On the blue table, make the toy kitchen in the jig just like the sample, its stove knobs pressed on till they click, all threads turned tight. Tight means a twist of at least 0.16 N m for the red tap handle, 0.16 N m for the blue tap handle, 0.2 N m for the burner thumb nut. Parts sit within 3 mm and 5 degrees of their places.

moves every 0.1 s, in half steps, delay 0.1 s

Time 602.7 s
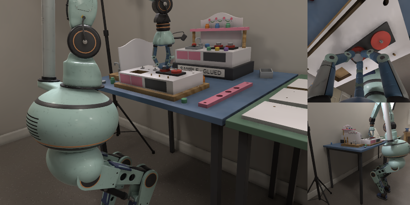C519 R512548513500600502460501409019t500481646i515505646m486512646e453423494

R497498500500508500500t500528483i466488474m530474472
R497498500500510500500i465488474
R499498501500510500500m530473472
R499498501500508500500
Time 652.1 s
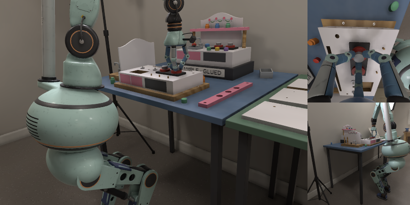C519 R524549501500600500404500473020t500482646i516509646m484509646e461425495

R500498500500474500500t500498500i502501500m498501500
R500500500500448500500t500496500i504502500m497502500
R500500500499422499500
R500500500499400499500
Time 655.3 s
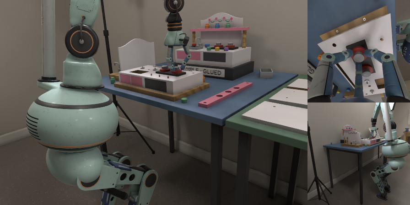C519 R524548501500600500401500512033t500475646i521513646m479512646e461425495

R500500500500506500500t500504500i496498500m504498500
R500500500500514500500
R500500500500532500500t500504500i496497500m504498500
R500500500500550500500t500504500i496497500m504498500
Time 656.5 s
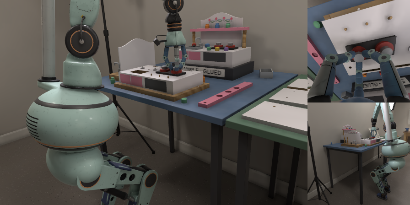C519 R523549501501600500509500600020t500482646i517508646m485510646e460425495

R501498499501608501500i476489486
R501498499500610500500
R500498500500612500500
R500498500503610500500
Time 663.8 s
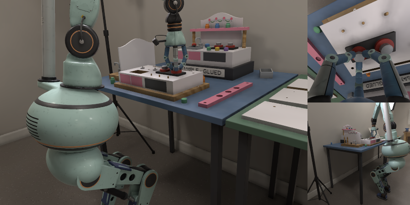C519 R524549501500600500520500598019t500483645i516508646m485510646e461425495

R501498501503612500500
R501498501503610500500
R501498501500610500500
R501498501500596500500
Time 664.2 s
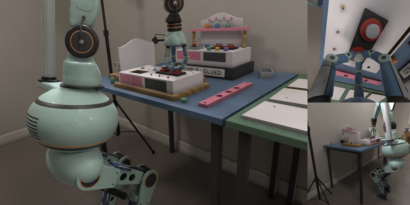C519 R523549501500600500586499551019t500483645i516508646m485509646e461425495

R501498499500582500500
R501498499500570500500
R503498500501560499500
R503496500501554499500
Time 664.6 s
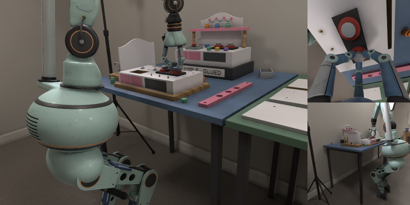C519 R523549501500600500599500489019t500483645i516508646m485509646e461425495

R501496499501554501500
R501498499501552501500
R501498499500552500500
R501496499500552500500
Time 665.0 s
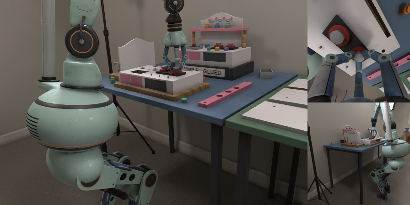C519 R523549501500600500587500450019t500483645i516508646m485509646e461425495

R501498499501554499500
R501498499501554499500
R501496499500552500500i466484474
R501496499500552500500
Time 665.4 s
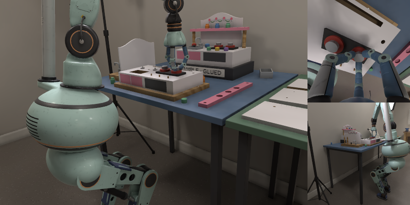C519 R523549501500600501560500420019t500483645i516508646m485509646e461425495

R501498499500554500500
R501498499500554500500
R501496499500554500500
R501496499500554500500
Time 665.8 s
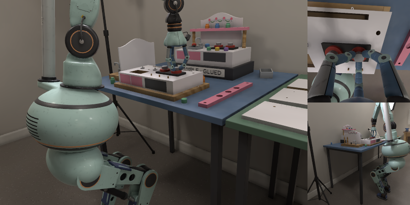C519 R523549501500600500524500403019t500483645i516508646m485509646e461425495

R501498499500552500500
R501496499501552499500
R501496499501552499500
R501498499500554500500
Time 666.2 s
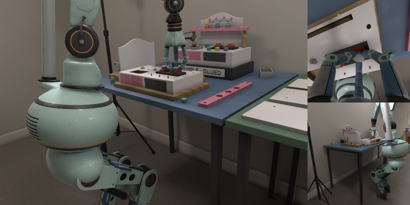C519 R523549501500600500484500401019t500483645i516508646m485509646e461425495

R501496499500552500500
R501496499500538500500i464486474m531479475
R501496499500524500500
R500500500500498500500i464487474m530477475
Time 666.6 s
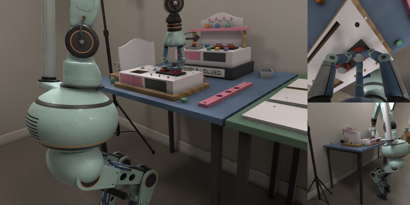C519 R523549501500600500451500413019t500483645i517507646m486511646e461425495

hold
hold
hold
hold
R500500500500512500500
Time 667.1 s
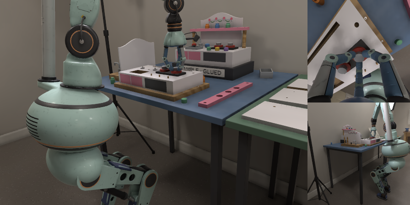C519 R523549501500600500452500412019t500483645i517508646m485510646e461425495

R500500500500522500500
R500500500500520500500i463487473
R500500500500514500500i463488474m529476475
R500500500500498500500
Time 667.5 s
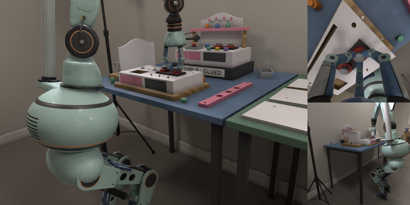C519 R523549501500600500443500418019t500483645i517507646m486511646e461425495

Rt501525484i462490473
hold
Rt501525484m528475474
hold
Rt501519489i470488481m524483483
Rt500507497i489497496m508492496
Rt500499500i501501500m499500500
Rt500497500i502502500m497501500
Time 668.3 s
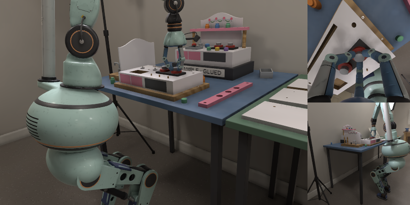C519 R523549501500600500444500417021t500482645i518507646m486511646e461425495

Rt500496500i503503500m496502500
Rt500482500i514510500m483508500
Rt500471501i527519499m469515499
Rt500467501i538525497m458521497
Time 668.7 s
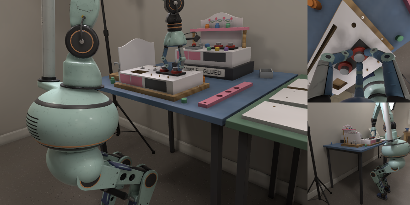C519 R523549501500600500443500418042t500470646i526513646m476516646e461425495

Ri523515499m475512499
Ri508505500m491504500
Rm502499501
Ri497498501m504498501
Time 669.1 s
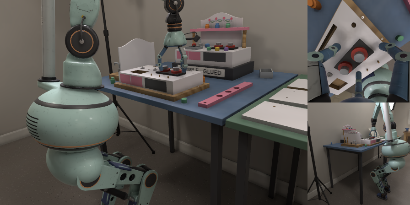C519 R523549501500600500443500418104t500443647i553531646m447530646e461425495

R500496500
R503482500500496500500
R506464500500488500500
R515454505500464500500
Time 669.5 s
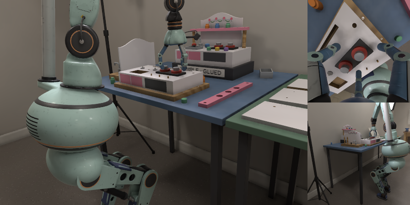C519 R524546501500600500445500416100t500442647i551529646m449529646e460425494

R528454510500438500500
R537466517500422500500
R540480526501416499500
R541498533501416499500
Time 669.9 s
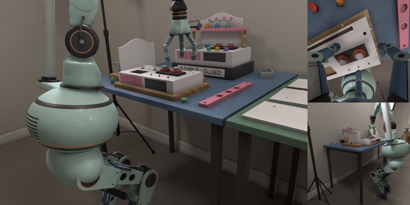C519 R530537504500600500491500400100t500442647i551529646m450529646e458425494

R541510539500422497500
R538518536499432499500
R535522530500444500500
R529520520501460499500
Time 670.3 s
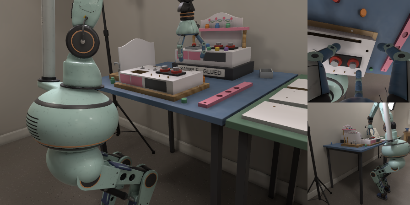C519 R539540512500600500545500411100t500442647i551529646m450529646e467428497

R521514514501472499500
R508508506501486499500
R501502501
R500500500
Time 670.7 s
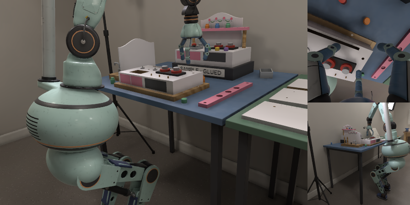C519 R542543514501600501560501420100t500442647i551529646m450529646e472430498

hold
hold
B502496500
B505490500
B508483500
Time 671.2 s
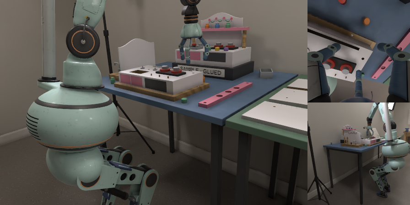C519 R543542514501600501560500420100t500442647i551529646m450529646e472430498

B511476501
B514472501
B515469500
B515468500
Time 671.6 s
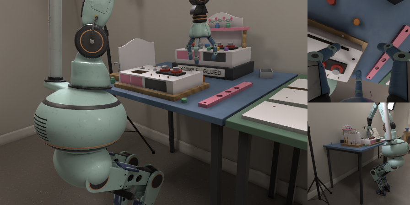C519 R553543511501600501560501420100t500442647i551529646m450529646e482430495

B516467501
B515469501
B513472500
B511478500
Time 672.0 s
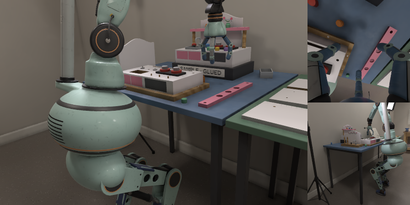C519 R568543505501600501560501420100t500442647i551529646m450529646e497430489

B508484500
B504491500
hold
hold
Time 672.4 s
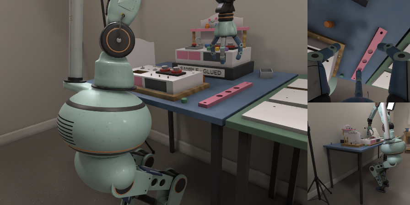C519 R576543503501600501560501420100t500442647i551529646m450529646e505430487

hold
hold
hold
hold
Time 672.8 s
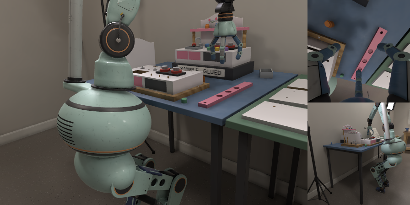C519 R575543503501600501560501420100t500442647i551529646m450529646e505430487

R510492508500480500500
R523484517500458500500
R538474524499432499500
R548468532500412497500
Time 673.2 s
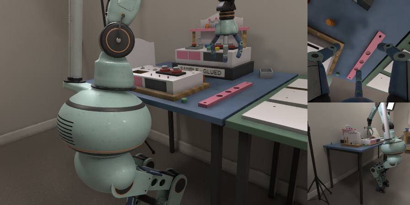C519 R578541504501600501571501430100t500442647i551529646m450529646e506431487

R552464536500402497500
R556466538500398497500
R559470541499396496500
R562472541499396496500
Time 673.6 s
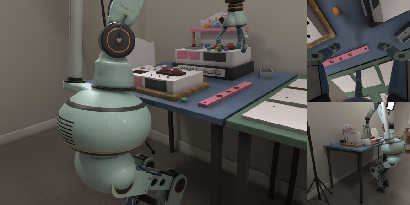C519 R589533512501600502600499494100t500442647i551529646m450529646e512434489

R562476541499396496500
R562480541499396496500
R562488541499398496500
R562496541499398496500
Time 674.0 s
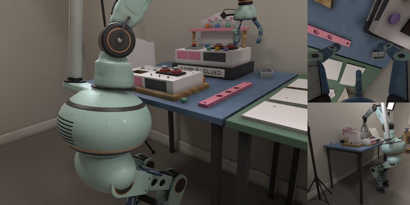C519 R603528521502600502574497567100t500442647i551529646m450529646e522442493

R562510541499396496500
R559526541499394496500
R556550538497394494500
R554568535497396494500
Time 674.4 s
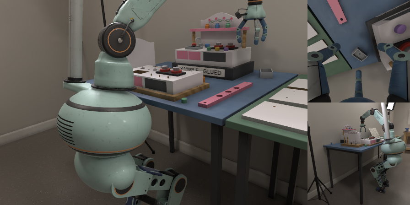C519 R616530530502600503504497600100t500442647i551529646m450529646e534455498

R551584535497396494500
R548590532497400494500
R543586529499410496500
R536576524499422496500
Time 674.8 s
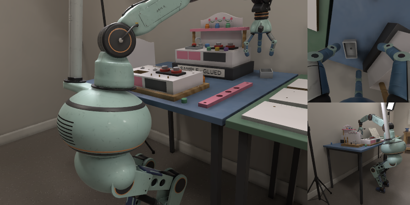C519 R627547537503600502432500574100t500442647i551529646m450529646e545474503

R527560518500442494500
R518542514502464496500
R508524506500482497500
R504512502
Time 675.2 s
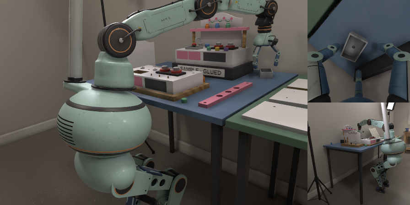C519 R633560541504600504407502537100t500442647i551529646m450529646e551491505

R501504501500500500500
R500504500
hold
R500502500
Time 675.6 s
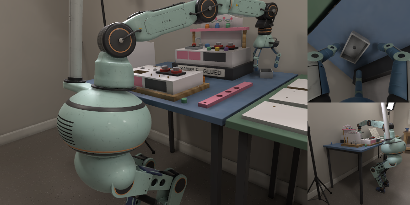C519 R634562542504600503406502534100t500442647i551529646m450529646e551493506

hold
hold
hold
R500514500
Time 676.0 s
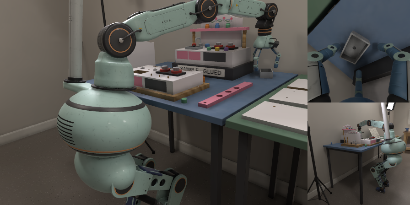C519 R634562542504600503406502534100t500442647i551529646m450529646e551493506

R501528501
R501530501
R501520501501502499500
R500512500
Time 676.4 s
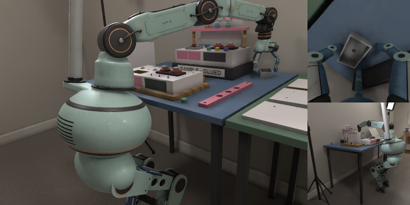C519 R634567542504600503406502534100t500442647i551529646m450529646e552495506

hold
hold
hold
Rt500512500i491495500m509495500
hold
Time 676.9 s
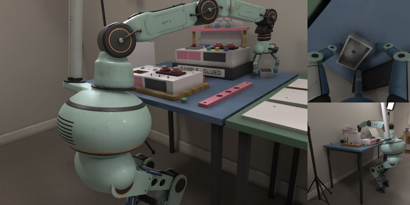C519 R634568542504600504406503535099t500443647i550529646m450529646e552495506

Rt500512500i491495500m509495500
Rt500507500i493496500m507496500
Ri494496500m507496500
Rt500507499i493496500m507496500
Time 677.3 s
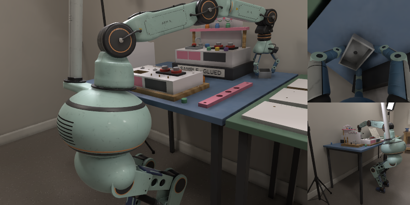C519 R634568542504600504406503535077t500455647i540524646m460524647e552495506

Rt500508498i495496500m507495500
Rt500509498m506493499
Rt500510498m506491499
Rt500511498m505489498
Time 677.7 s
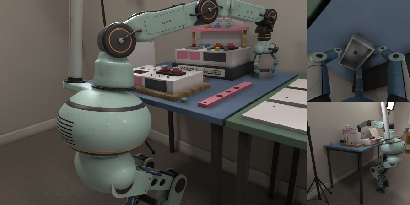C519 R634568542504600504406503535071t500455647i537524647m464523647e552494506

Rt500512498
hold
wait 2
R500496500
R496478498500504500500
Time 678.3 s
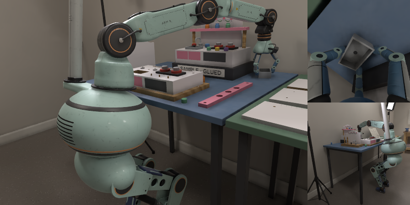C519 R634568542504600504406503535070t500456647i537524647m465522647e552495506

R487456495500510500500
R468434489500524503500
R450418481500538503500
R440406476499546501500
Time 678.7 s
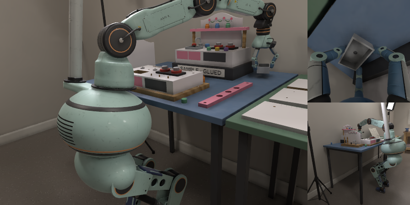C519 R630560541504600504410502544070t500456647i537524647m465522647e549483505

R433402474500550503500
R432402476500552503500
R432406476498552504500
R419414479498554504500
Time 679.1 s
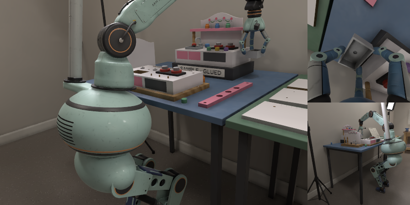C519 R617539535504600502432501573069t500456647i536525647m466521646e535458501

R406430483497554503500
R391452491497552503500
R383476499500550503500
R382494504500546503500
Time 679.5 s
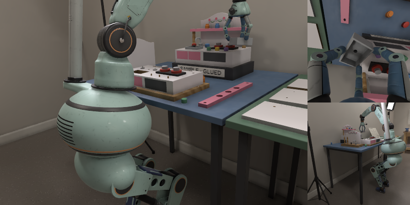C519 R596524532504600500466501594068t500456647i536525647m467520646e517440497

R382506507499542501500
R381516503499544501500
R391522496500542503500
R407530490500540503500
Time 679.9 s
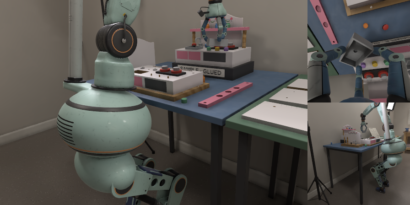C519 R571525533504600499500501600068t500456647i536525647m467520646e499429491

R426534487500534503500
R448528488499526501500
R469518490499516501500
R485510495500508503500
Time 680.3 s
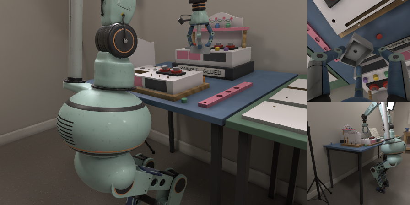C519 R554531530503600497525502597068t500456647i536525647m467520646e490425487

hold
hold
hold
hold
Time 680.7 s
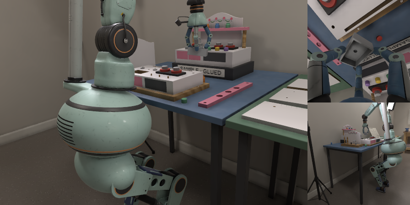C519 R552532530502600497529502596068t500456647i536525647m467520646e490425487

B497504500
B493510500
B488517500
B484523500
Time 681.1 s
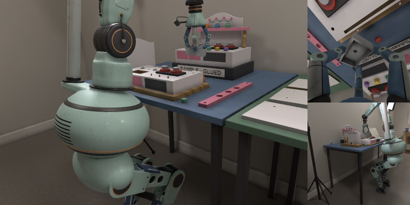C519 R549532530502600497529502596068t500456647i536525647m467520646e488425487

B481528500
B478531500
B477533500
B476534500
